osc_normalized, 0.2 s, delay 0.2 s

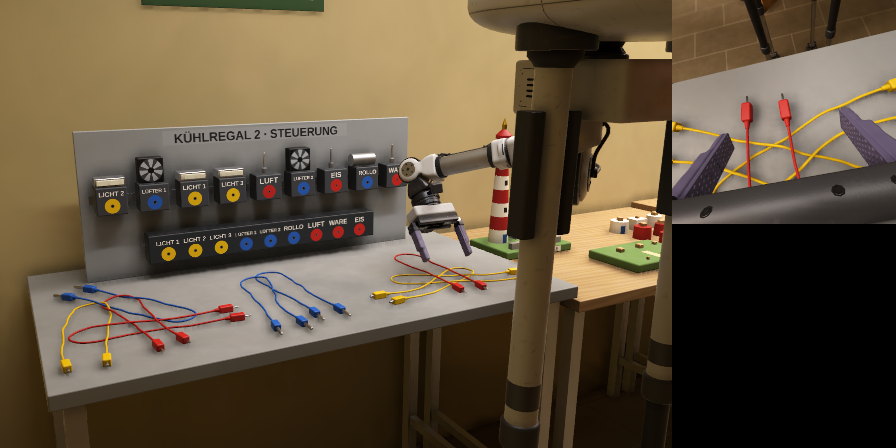R 652 -105 78, -65 2 -76, 1 100 2, 110. Base. Camera -535 809 508, 86 -45 -24, -46 -89 0

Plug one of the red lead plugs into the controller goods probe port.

[0.000, 0.000, 0.000, 0.000, 0.000, 0.000, -0.02, 0.000, 0.000, 0.000]
